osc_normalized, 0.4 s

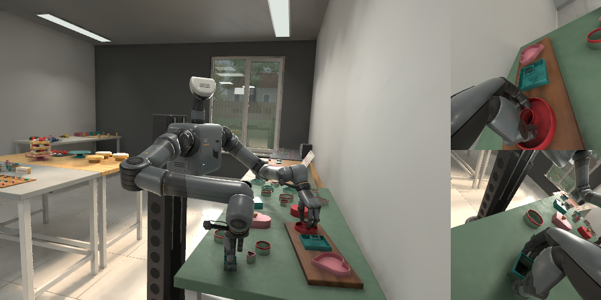R 407 -397 31, 0 0 -100, -39 92 0, 49, tips 17 14 124, 26 79 125, 6 79 124, -13 40 66. L 597 -14 51, 0 -2 -100, -71 71 -1, 29, tips 17 -23 124, 25 -68 125, 6 -68 125, -13 -42 60. Base. Camera 691 -1133 481, -39 91 -13, 92 40 5

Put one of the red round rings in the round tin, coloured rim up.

[0.000, 0.000, 0.000, 0.000, 0.000, 0.000, 0.15, 0.007, 0.001, 0.000, -0.003, -0.007, 0.000, 0.000, -0.003, 0.006, 0.000, 0.000, 0.000, -0.006, 0.022, 0.109, 0.000, 0.000, 0.014, 0.27, -0.001, 0.026, 0.002, 0.001, -0.032, 0.001, 0.000, -0.032, 0.002, 0.000, 0.000, 0.000, 0.000, 0.000, 0.000]
